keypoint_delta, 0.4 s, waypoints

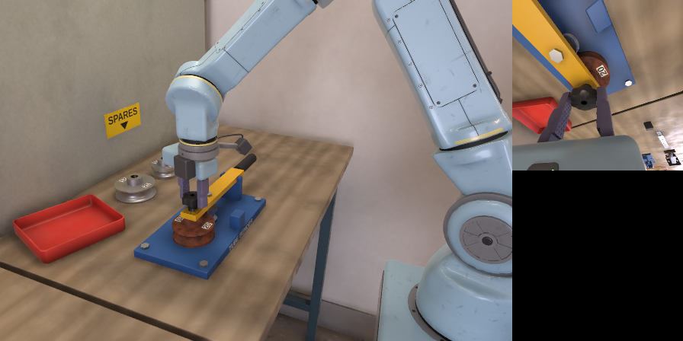R -87 345 608, 0 100 1, 76 0 -64, 37. Base. Camera 446, 2 42 91, 100 -4 0

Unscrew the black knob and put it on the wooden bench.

R501499516522500460474500540
